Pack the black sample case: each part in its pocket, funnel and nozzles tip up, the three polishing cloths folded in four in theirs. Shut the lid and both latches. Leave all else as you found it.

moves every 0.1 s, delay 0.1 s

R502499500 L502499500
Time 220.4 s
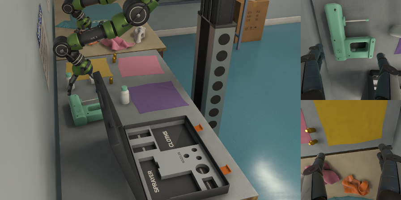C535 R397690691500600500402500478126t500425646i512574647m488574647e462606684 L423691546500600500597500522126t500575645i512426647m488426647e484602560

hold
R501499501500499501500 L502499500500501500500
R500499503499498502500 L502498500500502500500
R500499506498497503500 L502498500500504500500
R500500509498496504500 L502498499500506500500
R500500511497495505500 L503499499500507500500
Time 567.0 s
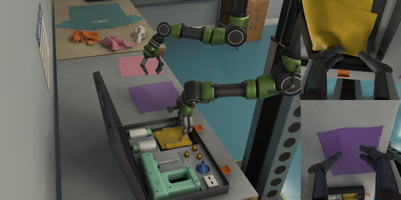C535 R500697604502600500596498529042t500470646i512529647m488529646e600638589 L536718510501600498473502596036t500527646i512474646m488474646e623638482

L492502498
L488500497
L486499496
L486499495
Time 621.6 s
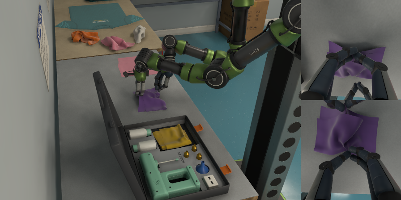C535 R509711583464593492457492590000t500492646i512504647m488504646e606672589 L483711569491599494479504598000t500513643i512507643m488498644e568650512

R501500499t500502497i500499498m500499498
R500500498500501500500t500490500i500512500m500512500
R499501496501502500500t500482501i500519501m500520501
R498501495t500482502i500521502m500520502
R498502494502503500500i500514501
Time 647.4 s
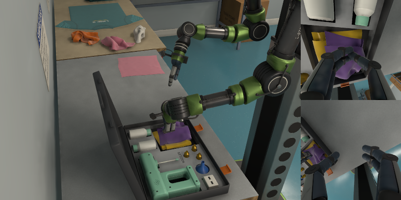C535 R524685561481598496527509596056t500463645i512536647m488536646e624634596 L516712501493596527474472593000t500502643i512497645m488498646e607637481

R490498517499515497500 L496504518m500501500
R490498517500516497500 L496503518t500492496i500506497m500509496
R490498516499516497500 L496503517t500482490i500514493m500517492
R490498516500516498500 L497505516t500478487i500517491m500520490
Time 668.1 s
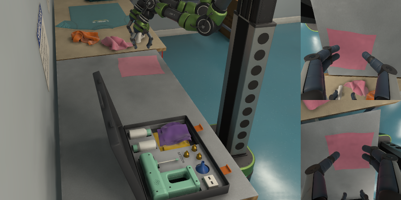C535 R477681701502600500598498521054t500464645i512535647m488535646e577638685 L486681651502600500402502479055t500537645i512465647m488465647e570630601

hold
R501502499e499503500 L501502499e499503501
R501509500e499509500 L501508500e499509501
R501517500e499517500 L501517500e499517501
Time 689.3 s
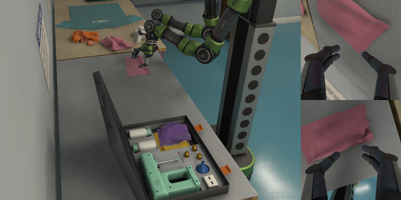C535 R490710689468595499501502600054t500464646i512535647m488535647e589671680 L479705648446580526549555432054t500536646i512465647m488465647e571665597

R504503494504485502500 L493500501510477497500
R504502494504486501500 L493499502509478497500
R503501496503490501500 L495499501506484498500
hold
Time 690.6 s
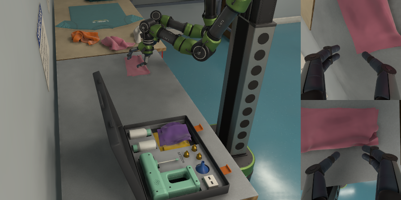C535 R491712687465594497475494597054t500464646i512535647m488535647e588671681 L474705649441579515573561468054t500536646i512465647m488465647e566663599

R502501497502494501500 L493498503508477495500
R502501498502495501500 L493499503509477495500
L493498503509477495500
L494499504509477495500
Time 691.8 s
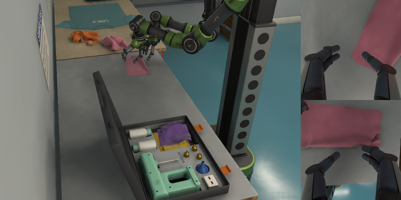C535 R492713686464593497468491594054t500464646i512535647m488535647e589671681 L467705654452588494578545544054t500536646i512465647m488465647e554656605

L494499509508477493500
R501499499 L494498510508477493500
L494499510508478493500
L494498510508478494500
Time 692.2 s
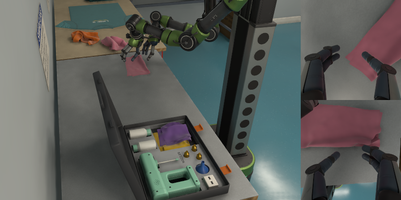C535 R492713686464593497468491594054t500464646i512535647m488535647e589671681 L465705657461592491566535566054t500536646i512465647m488465647e550652607

L495499510508478493500
L495498510508477493500
L495499510508477493500
L494499510508477493500
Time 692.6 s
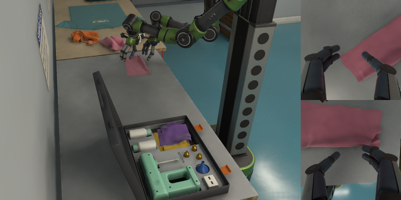C535 R492713686464593497468491594054t500464646i512535647m488535647e589671681 L463705661471595490550524583054t500536646i512465647m488465647e546649608

L494500510508477493500
L495500510507478493500
L495500510507478493500
L496502509507479493500
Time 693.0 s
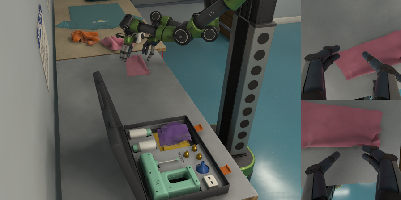C535 R492713686464593497468491594054t500464646i512535647m488535647e589671681 L461705664481598492528514595054t500536646i512465647m488465647e543646609

L496504509506481494500
L497507509506483495500
L499510508504487496500
L500513508503490497500
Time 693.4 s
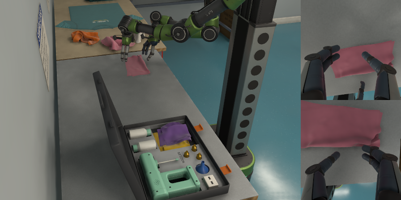C535 R492713686464593497468491594054t500464646i512535647m488535647e589671681 L459707667489599495509506599054t500536646i512465647m488465647e540643610

L502515507502494499500
L503516507
L503515506501499500500
L503512504
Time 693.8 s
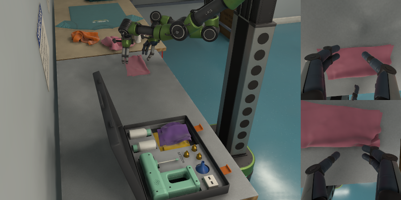C535 R492713686464593497468491594054t500464646i512535647m488535647e589671681 L460712670491600496502504600054t500536646i512465647m488465647e539641612

L502509503
L502506502
hold
L502501500
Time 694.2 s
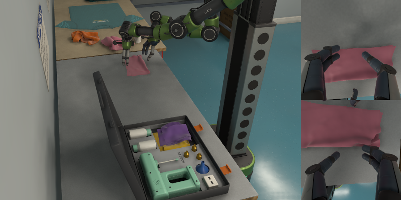C535 R492713686464593497468491594054t500464646i512535647m488535647e589671681 L460715671491600496502504600054t500536646i512465647m488465647e538639613

hold
hold
hold
L502502499500499500500
L504505500
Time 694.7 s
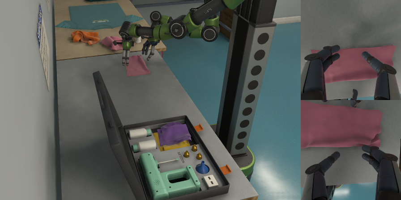C535 R492713686464593497468491594054t500464646i512535647m488535647e589671681 L460715671491600497502504600054t500536646i512465647m488465647e538639613

L505509500500498500500
L506511500
L505511500
L504510500
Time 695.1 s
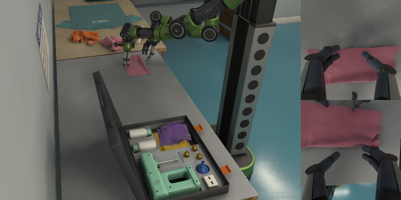C535 R492713686464593497468491594054t500464646i512535647m488535647e589671681 L461718671492600496500504600054t500536646i512465647m488465647e538639613

L503507499
L502505499
L503502499
L504502499500501500500
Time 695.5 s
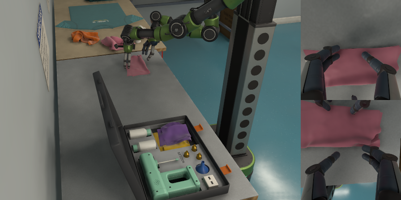C535 R492713686464593497468491594054t500464646i512535647m488535647e589671681 L462721672491600497500503600053t500536645i512465647m488465647e538639614

L506502500500503500500
L508502500
L509502500500504500500
L509501500499504500500
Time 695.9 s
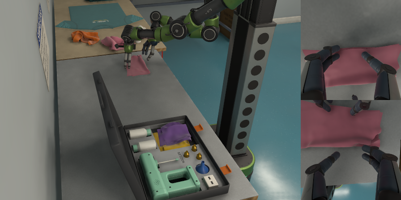C535 R492713686464593497468491594054t500464646i512535647m488535647e589671681 L463721672491600497502503600053t500535645i512465647m488465647e538640614

L508501500
L507501500
L505498499t500502500m500500499
L504495499500501500500
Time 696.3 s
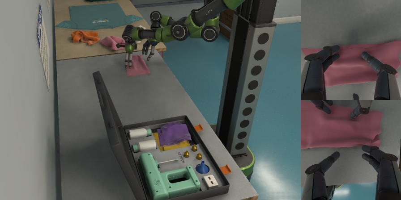C535 R492713686464593497468491594054t500464646i512535647m488535647e589671681 L464721673491600497505503600053t500535645i512465647m488465647e540641613

L501492498
L498489498500500500500
L494489497t500499500
L490489497500498500500m500500501
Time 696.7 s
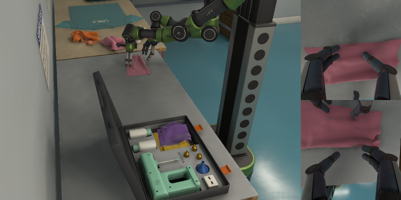C535 R492713686464593497468491594054t500464646i512535647m488535647e589671681 L464719672491600497505503600055t500537645i512465647m488465646e541642613

L489492497
L491494497500498500500
L494495498
hold
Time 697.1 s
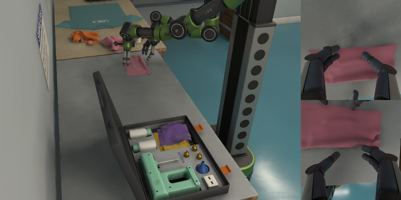C535 R492713686464593497468491594054t500464646i512535647m488535647e589671681 L461716671491600497504503600054t500536645i512465647m488465647e538640613

hold
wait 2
L503502500500499500500
L505505500
L506508500500498500500
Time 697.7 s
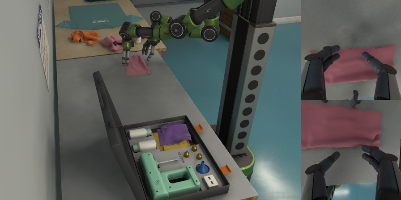C535 R492713686464593497468491594054t500464646i512535647m488535647e589671681 L460716671491600497503503600054t500536645i512465647m488465647e537639613

L506510500
L505510500
L504509500500499500500
L502506499
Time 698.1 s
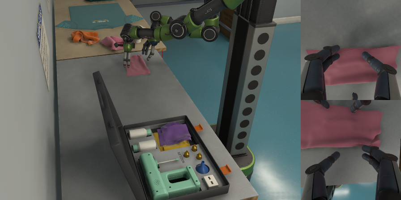C535 R492713686464593497468491594054t500464646i512535647m488535647e589671681 L462719672491600497501504600054t500536645i512465647m488465647e538639613

L502504499
hold
L503502499
L505502499500501500500
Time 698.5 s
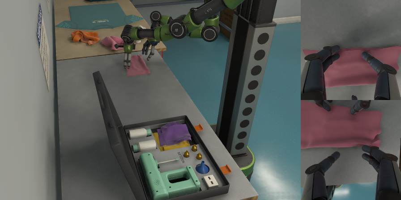C535 R492713686464593497468491594054t500464646i512535647m488535647e589671681 L462721672491600497501503600054t500536645i512465647m488465647e538639614

L506502500
L508502500500502500500
L509502500t500501501
L509502500499502500500
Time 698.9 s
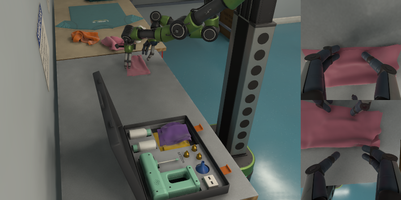C535 R492713686464593497468491594054t500464646i512535647m488535647e589671681 L463721672491600497502503600053t500535645i512465647m488465647e539640613

L509502500m500500499
L509502500t500502500
L508502500499502499500
hold
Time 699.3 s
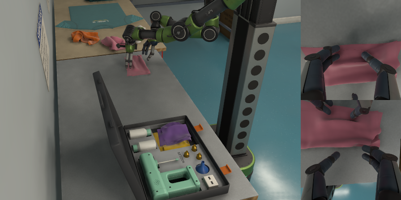C535 R492713686464593497468491594054t500464646i512535647m488535647e589671681 L465721673491600497503503600053t500535645i512465647m488465646e541642613

L505501499m500500501
L504498499
L503494499500500500500t500502501
L500491498
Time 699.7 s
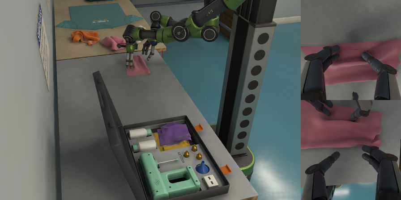C535 R492713686464593497468491594054t500464646i512535647m488535647e589671681 L466721673491600497504503600054t500536645i512465647m488465647e541643613

L497489498
L492490497t500499500
L488492496
L486494496
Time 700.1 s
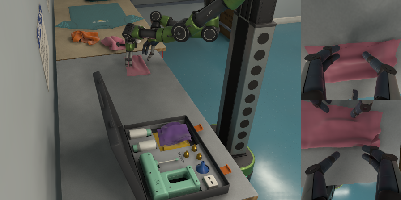C535 R492713686464593497468491594054t500464646i512535647m488535647e589671681 L464718672491600497504503600055t500537646i512465647m488465647e541643612

L488495496500499500500
hold
L497497498
hold
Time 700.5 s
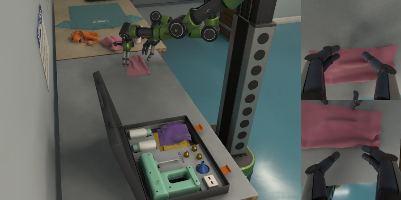C535 R492713686464593497468491594054t500464646i512535647m488535647e589671681 L460717671491600497503503600055t500537646i512465647m488465647e537639613

hold
hold
R499500498 L501500500
R497502495500499500500
R493504491500498500500 L501501500
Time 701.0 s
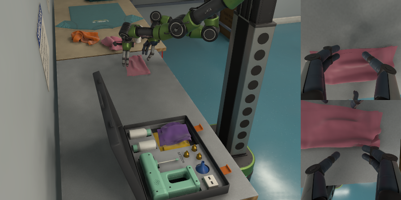C535 R492713686464593497468491594054t500464646i512535647m488535647e589671681 L460717671491600497503503600055t500537646i512465647m488465647e537638613

R490506488500497500500 L501502499
R488507486500497500500 L501503499
R488507485500497500500 L502505499
R490508486 L502506499
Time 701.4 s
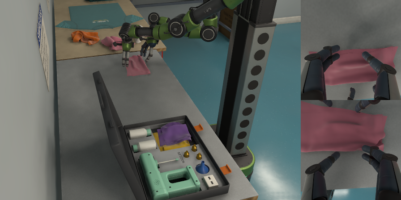C535 R489715683465593496466491594054t500464646i512535647m488535647e586672682 L460717671491600497503503600055t500537646i512465647m488465647e536638614

R492508489500498500500 L502507499
R495509493 L501506499
R497509496 L501506499
R499510497 L501504499
